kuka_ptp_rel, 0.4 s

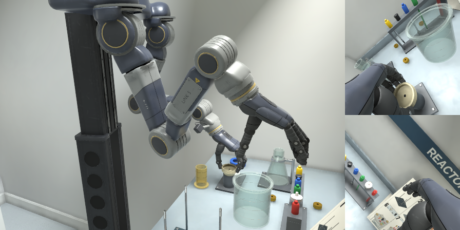R joints -2 24 36 118 7 -106 -32, 433 -325 311, 0 0 -100, 100 0 0, 96, tips 15 -12 123, 21 106 124, 4 106 125, -13 107 122, -28 104 102. L joints -2 -16 -24 102 -14 -51 12, 358 47 86, 0 0 -100, -96 27 0, 49, tips 15 -16 124, 21 -79 125, 4 -80 126, -12 -74 122, -28 -76 109. Torso joints 750. Base. Camera 337 -881 555, -19 94 -28, 98 19 -4

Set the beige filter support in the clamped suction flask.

L: PTP_REL {A1 -0.08, A2 3.69, A3 -0.66, A4 8.88, A5 2.33, A6 -12.17, A7 -1.88}
L: GRIP(34.4)
